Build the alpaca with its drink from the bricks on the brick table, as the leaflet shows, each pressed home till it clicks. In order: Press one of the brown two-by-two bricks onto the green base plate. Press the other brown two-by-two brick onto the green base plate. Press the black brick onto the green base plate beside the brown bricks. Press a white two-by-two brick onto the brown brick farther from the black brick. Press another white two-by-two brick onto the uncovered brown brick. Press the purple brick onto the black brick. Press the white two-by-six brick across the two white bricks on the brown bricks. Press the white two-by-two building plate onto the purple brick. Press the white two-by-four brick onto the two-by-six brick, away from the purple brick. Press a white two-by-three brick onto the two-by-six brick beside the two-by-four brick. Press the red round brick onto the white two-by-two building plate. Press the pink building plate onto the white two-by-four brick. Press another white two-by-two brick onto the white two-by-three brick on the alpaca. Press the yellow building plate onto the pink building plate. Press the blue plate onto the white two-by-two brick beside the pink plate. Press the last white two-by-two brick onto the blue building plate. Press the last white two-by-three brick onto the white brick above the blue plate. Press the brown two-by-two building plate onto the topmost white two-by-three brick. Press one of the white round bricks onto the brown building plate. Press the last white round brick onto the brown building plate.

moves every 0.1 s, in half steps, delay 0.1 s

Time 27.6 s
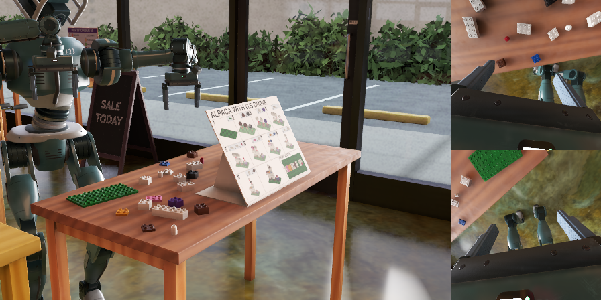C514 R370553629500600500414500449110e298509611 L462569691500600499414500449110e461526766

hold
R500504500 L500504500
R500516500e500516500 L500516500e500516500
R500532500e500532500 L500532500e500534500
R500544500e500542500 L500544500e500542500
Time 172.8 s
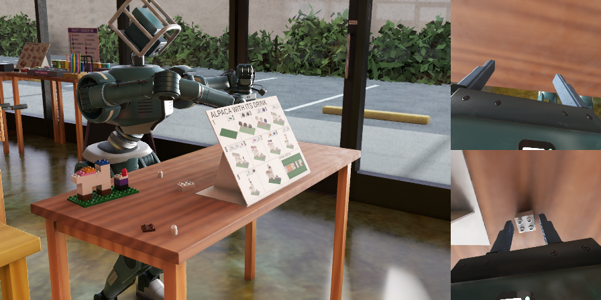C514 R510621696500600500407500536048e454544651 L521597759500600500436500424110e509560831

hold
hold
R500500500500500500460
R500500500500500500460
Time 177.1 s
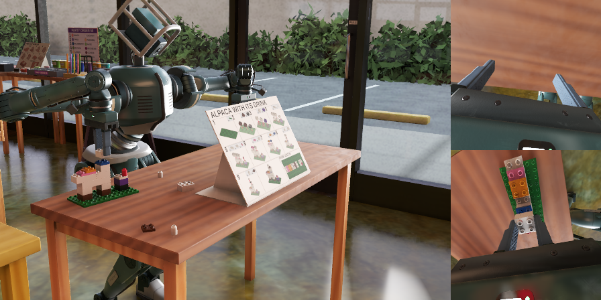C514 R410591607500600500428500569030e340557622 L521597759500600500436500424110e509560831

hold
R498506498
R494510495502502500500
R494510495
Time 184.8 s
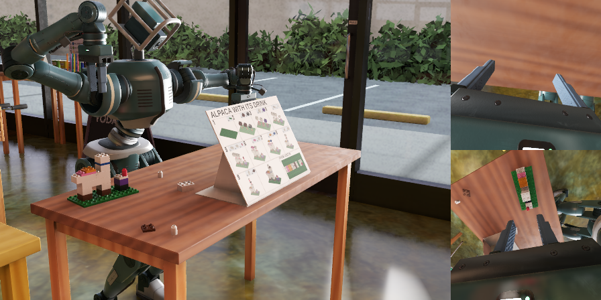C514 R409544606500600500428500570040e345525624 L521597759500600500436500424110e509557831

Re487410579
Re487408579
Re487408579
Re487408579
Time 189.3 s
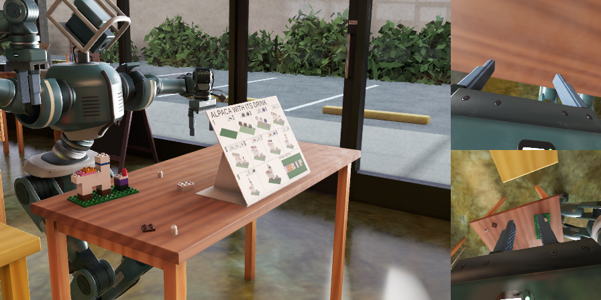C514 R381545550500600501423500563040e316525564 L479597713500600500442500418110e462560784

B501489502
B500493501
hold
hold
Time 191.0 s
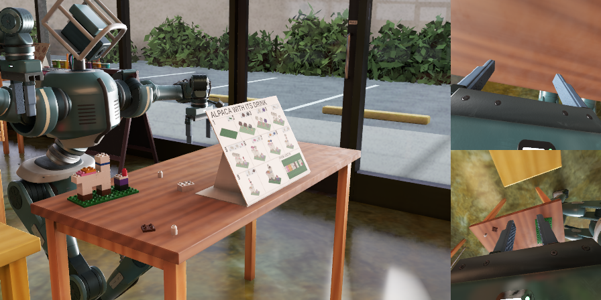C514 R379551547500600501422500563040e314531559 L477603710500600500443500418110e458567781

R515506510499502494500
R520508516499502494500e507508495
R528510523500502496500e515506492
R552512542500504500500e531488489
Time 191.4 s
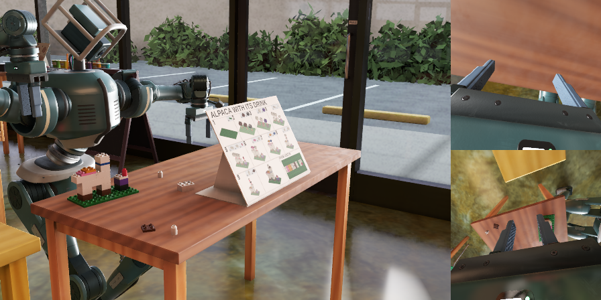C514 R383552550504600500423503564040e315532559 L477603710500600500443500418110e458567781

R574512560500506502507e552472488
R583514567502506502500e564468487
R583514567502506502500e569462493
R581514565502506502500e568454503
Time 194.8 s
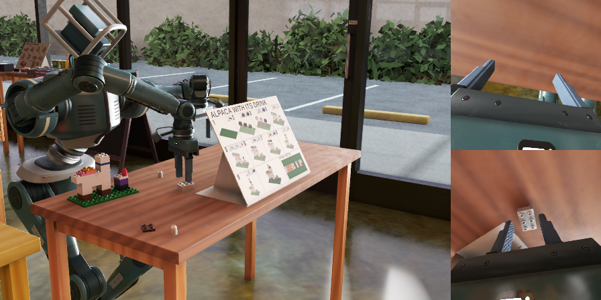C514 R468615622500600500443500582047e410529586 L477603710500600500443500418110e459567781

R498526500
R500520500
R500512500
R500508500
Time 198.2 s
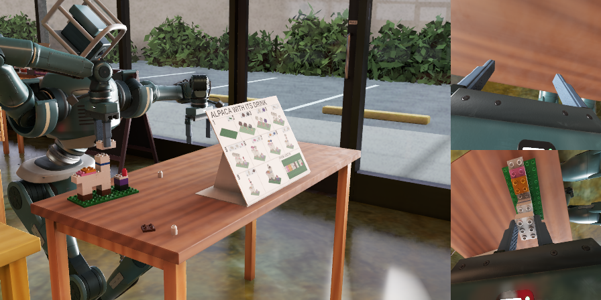C514 R410585607500600500428500570030e353512562 L477603710500600500443500418110e459567781

hold
hold
hold
R496508496502498500500
R491514491
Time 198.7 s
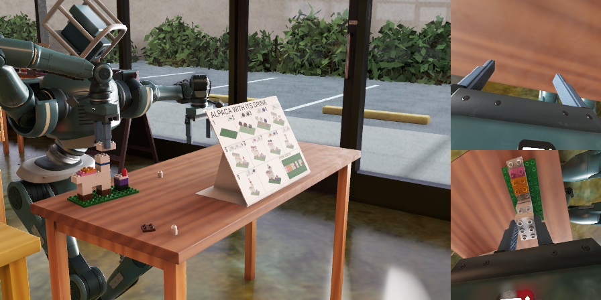C514 R410586607500600500428500570030e353513562 L477603710500600500443500418110e459567781

R493512493
R496508498
R500508500
R500508500
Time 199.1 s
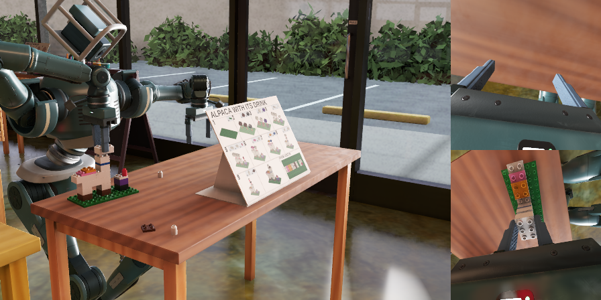C514 R409588605500600501428499569030e351515560 L477603710500600500443500418110e459567781

R500508500
R500508500
R500512500
R500516500
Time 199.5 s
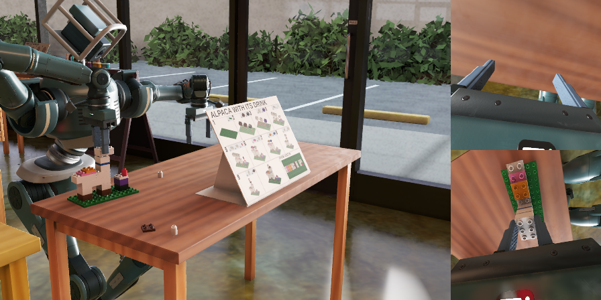C514 R409589605500600501428500569030e352515560 L477603710500600500443500418110e459567781

R500516500
R500520500
hold
hold
R500510500
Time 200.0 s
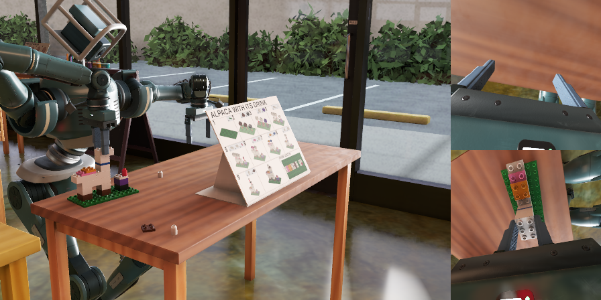C514 R409590606500600500428500569030e352515560 L477603710500600500443500418110e459567781

R500502500502500500510
R500500500
hold
hold
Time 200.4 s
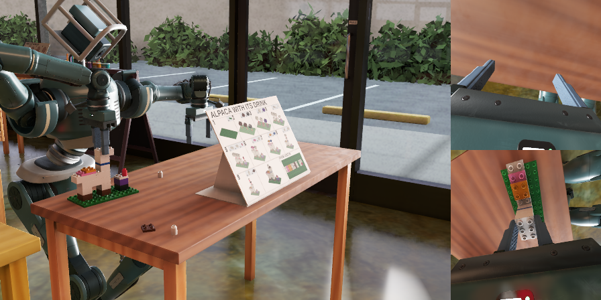C514 R409590605500600501428500569030e352515560 L477603710500600500443500418110e459567781

hold
hold
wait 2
R500488500
R500472498e491488509
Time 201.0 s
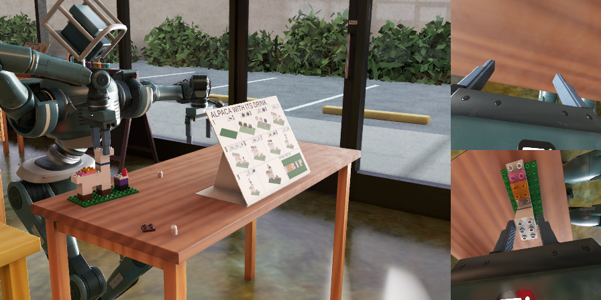C514 R409590605500600501428499569040e352515559 L477603710500600500443500418110e459567781

R505452490500502500500
R514438479500506502507
R532450451500510502500
R548474425498512500500
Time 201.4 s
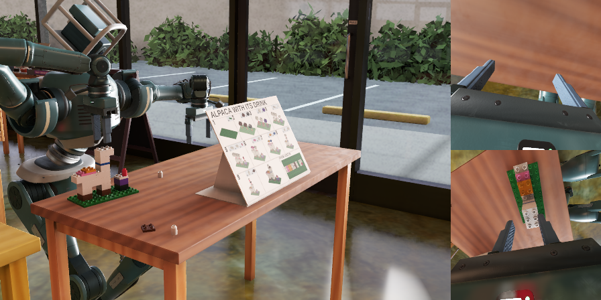C514 R411579602500600501430499571047e349513561 L477603710500600500443500418110e459567781

R556502414498514500500e517512492
R558520412498516500500e525512493
R558532414498518500500e531518489
R558538412498518500500e537520490
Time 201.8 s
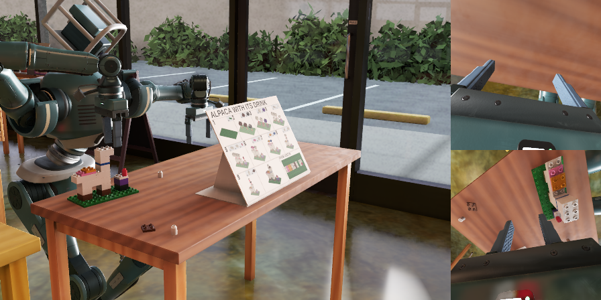C514 R424580584499600501439499579047e352516559 L477603710500600500443500418110e459567781

R556542416498518500500e539524490
R553544417498518500500e542540482
R553548417498518500500
R553552419498518498500
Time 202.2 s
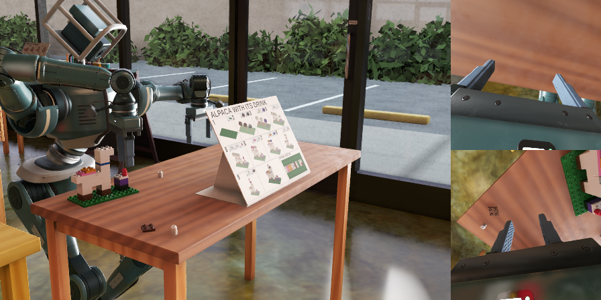C514 R436589565499600501450499587047e361522556 L477603710500600500443500418110e459567781

R551556423498516498500
R548562427498516500500
R543568436498514500500
R536570448498510498500
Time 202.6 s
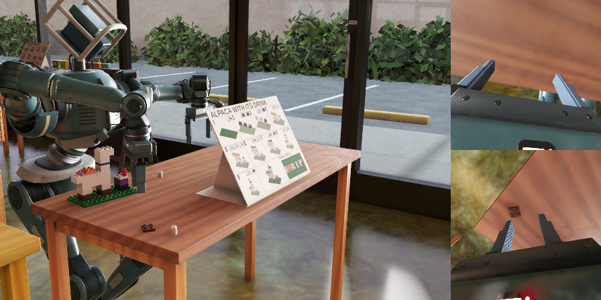C514 R447601549499600500462499592047e372531555 L477603710500600500443500418110e459567781

R524562466498508498500
R512548485e515534496
R504530496498502500500e505526494
R502518500
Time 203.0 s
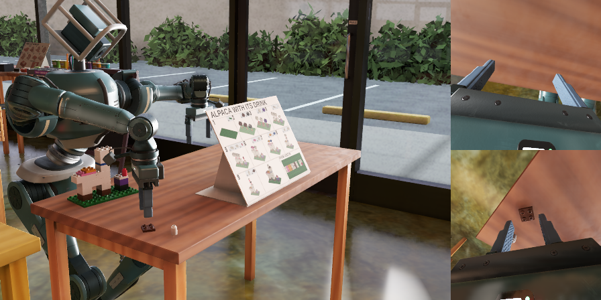C514 R451614543499600500466500594047e379540555 L477603710500600500443500418110e459567781

hold
R500504500
hold
hold
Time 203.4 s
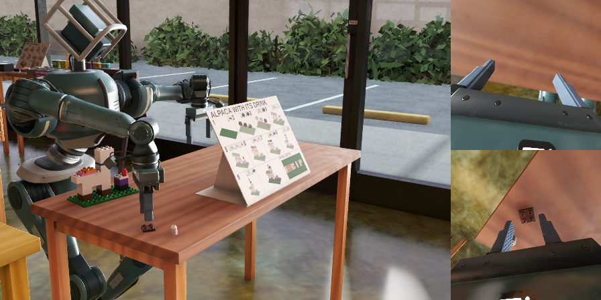C514 R451615543499600499466500594047e379542554 L477603710500600500443500418110e459567781

R502508502
R504518504502502498500
R504526504
R502528502
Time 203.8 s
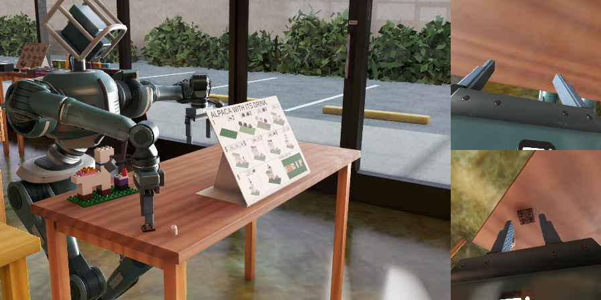C514 R452618543500600500467500594047e380543554 L477603710500600500443500418110e459567781

R502528502
R502522500
R500512500
R498508500
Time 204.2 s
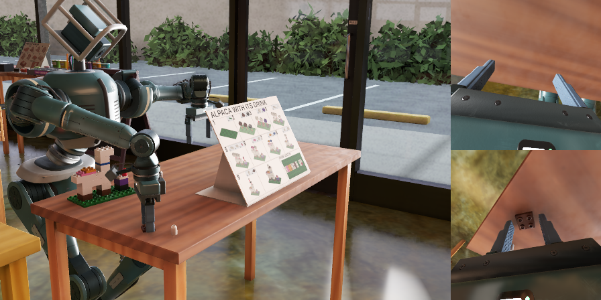C514 R452623544500600501467500595047e381545554 L477603710500600500443500418110e459567781

hold
hold
R502498500500500500460
R502498500500500500460
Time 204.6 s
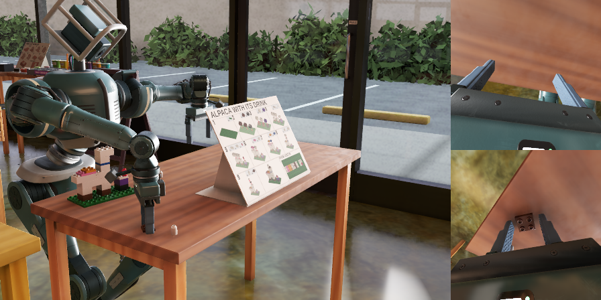C514 R452624544500600501467500595047e381546554 L477603710500600500443500418110e459567781

R500500500500500500460
R500500500500500500466
hold
hold
hold
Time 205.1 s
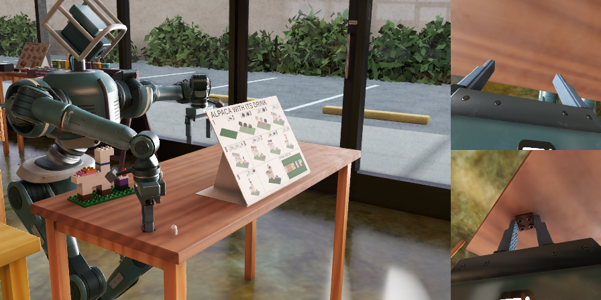C514 R452624544500600501467500595031e381546554 L477603710500600500443500418110e459567781

hold
R500488500
R498472502500498500500
R493448511500494500500
R485430523500492500500
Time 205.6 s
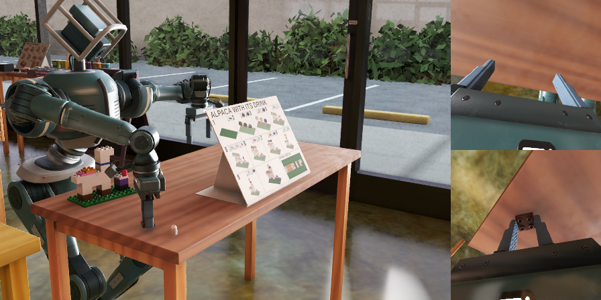C514 R452619544500600500466500594031e380544554 L477603710500600500443500418110e459567781

R471420541500488500500
R461420558500486500500e452448499
R454430569500484500500e450452501
R447442577502482502500e450464501
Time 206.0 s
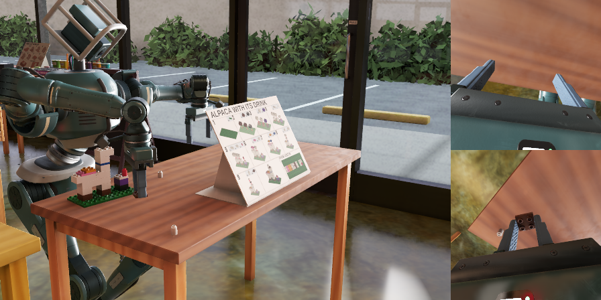C514 R445602554501600499457501590031e372535553 L477603710500600500443500418110e459567781

R445450580502482502500e452472501
R444452584502480502500e455474503
R444456586502480500500e459476506
R442460588502480500500e463478506
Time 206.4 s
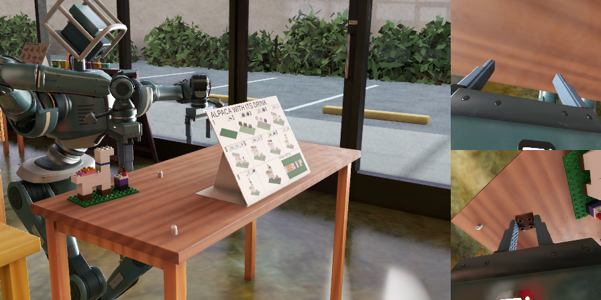C514 R432590572501600500444501583031e361528554 L477603710500600500443500418110e459567781

R442462586502482502500e469478507
R442464588502482502500e475476509
R442468590502484502500
R442472588500486500500
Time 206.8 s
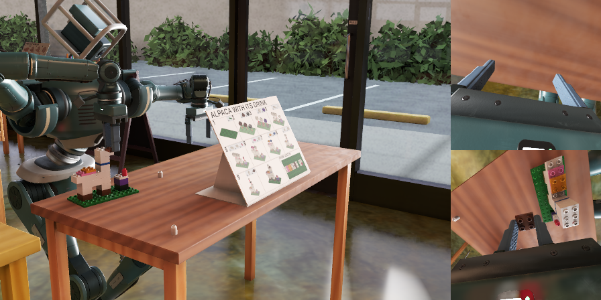C514 R419582590501600499433501574031e353522555 L477603710500600500443500418110e459567781

R450490575500488500500
R462508556502492502500
R480518532504496502500
R495520511e504498502
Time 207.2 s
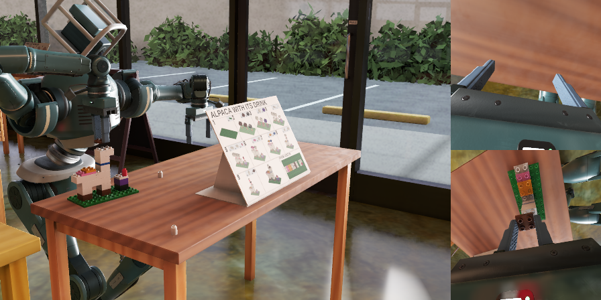C514 R409581604500600499428501569031e351519557 L477603710500600500443500418110e459567781

R500514502e502498502
hold
hold
hold
R500502500502500500500
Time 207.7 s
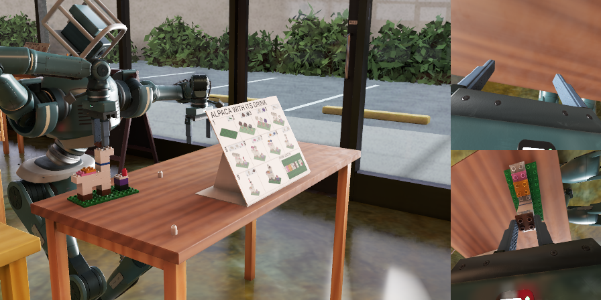C514 R409583605500600500428500569031e352519557 L477603710500600500443500418110e459567781

R500506502504502500500
R500508502
R500506500
R500506500
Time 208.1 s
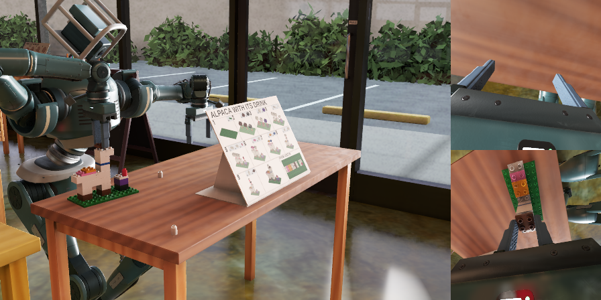C514 R409585605500600502428499570031e352520557 L477603710500600500443500418110e459567781

R500508500
R500508500
R500508500
R500512500
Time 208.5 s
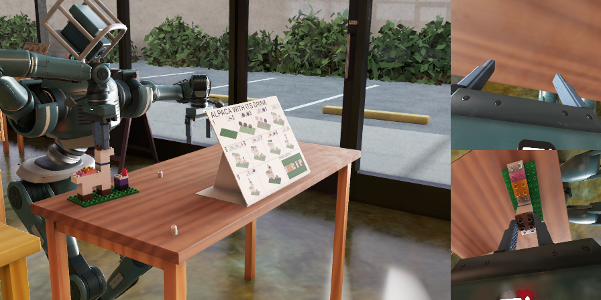C514 R409586605500600502428499570031e352520556 L477603710500600500443500418110e459567781

R500516500
R500516500
R500518500
R500520500
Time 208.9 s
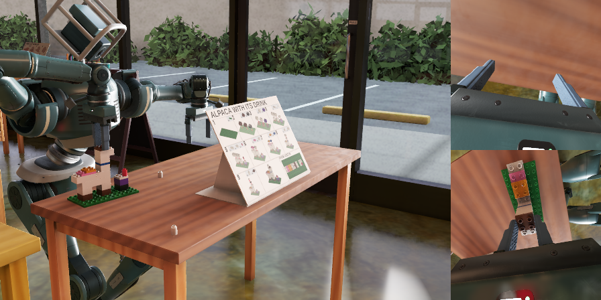C514 R409586605500600501428499570031e352520556 L477603710500600500443500418110e458567781

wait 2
R500510500
R500502500500500500510
R500500500
hold
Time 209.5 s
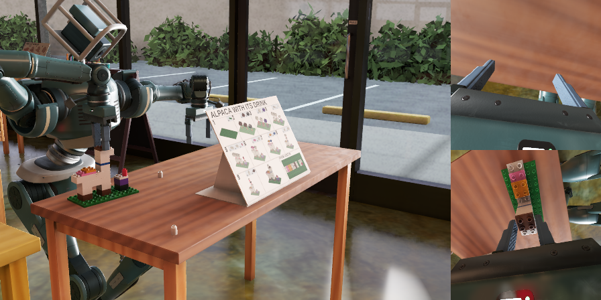C514 R409587605500600501428499570039e352520556 L477603710500600500443500418110e459567781

hold
hold
hold
R500490500
R502478502
